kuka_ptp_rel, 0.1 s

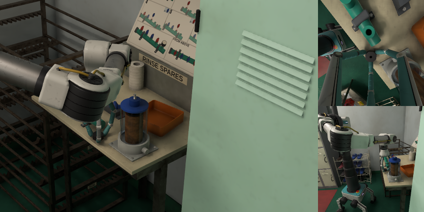R joints 73 36 -88 98 -107 82 -73, 477 -77 14, 0 1 -100, 71 -70 0, 34, tips 0 -24 198, 20 11 199, -21 12 199. Torso joints 360. Base. Camera 63 -1421 951, 36 78 -50, 92 -40 5

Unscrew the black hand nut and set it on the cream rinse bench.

GRIP(36.5)
